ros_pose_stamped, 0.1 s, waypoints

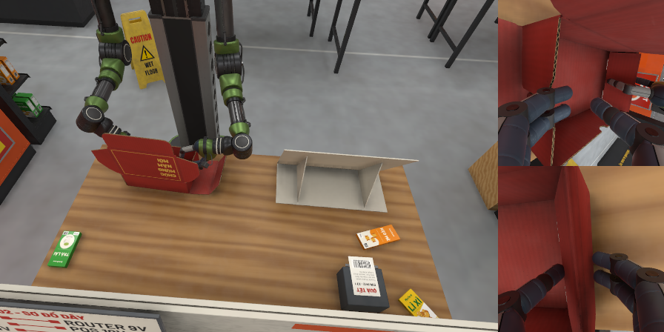R 492 -100 37, 10 15 -98, -5 -99 -16, 30, tips 0 -26 145, 12 21 147, -12 21 147. L 508 116 92, 8 -75 -66, -3 -66 75, 20, tips 0 19 145, 12 -18 146, -12 -18 147. Base. Camera 1161 383 955, -61 -2 -80, -7 100 2
right_pose: {position: {x: 0.4923, y: -0.1002, z: 0.0368}, orientation: {x: -0.995, y: 0.028, z: -0.048, w: 0.078}}
right_gripper: {position: 0.0298}
right_thumb: {thumb_x: 0.0000, thumb_y: -0.0259, thumb_z: 0.1455}
right_index: {index_x: 0.0115, index_y: 0.0210, index_z: 0.1470}
right_middle: {middle_x: -0.0115, middle_y: 0.0209, middle_z: 0.1470}
left_pose: {position: {x: 0.5079, y: 0.1158, z: 0.0919}, orientation: {x: 0.911, y: 0.002, z: 0.043, w: 0.411}}
left_gripper: {position: 0.0200}
left_thumb: {thumb_x: 0.0000, thumb_y: 0.0189, thumb_z: 0.1452}
left_index: {index_x: 0.0115, index_y: -0.0178, index_z: 0.1464}
left_middle: {middle_x: -0.0115, middle_y: -0.0185, middle_z: 0.1469}
base: {forward: 0.0000, left: 0.0000, turn_left: 0.000}

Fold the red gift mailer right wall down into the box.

right_pose: {position: {x: 0.4924, y: -0.1085, z: 0.0318}, orientation: {x: -0.996, y: 0.028, z: -0.048, w: 0.074}}
right_gripper: {position: 0.0000}
right_thumb: {thumb_x: 0.0000, thumb_y: 0.0011, thumb_z: 0.1344}
right_index: {index_x: 0.0115, index_y: 0.0024, index_z: 0.1397}
right_middle: {middle_x: -0.0115, middle_y: 0.0012, middle_z: 0.1393}
left_pose: {position: {x: 0.5061, y: 0.1144, z: 0.0874}, orientation: {x: 0.910, y: 0.002, z: 0.039, w: 0.412}}
left_gripper: {position: 0.0274}
left_thumb: {thumb_x: 0.0000, thumb_y: 0.0190, thumb_z: 0.1460}
left_index: {index_x: 0.0115, index_y: -0.0207, index_z: 0.1472}
left_middle: {middle_x: -0.0115, middle_y: -0.0287, middle_z: 0.1485}
base: {forward: 0.0003, left: -0.0006, turn_left: 0.000}
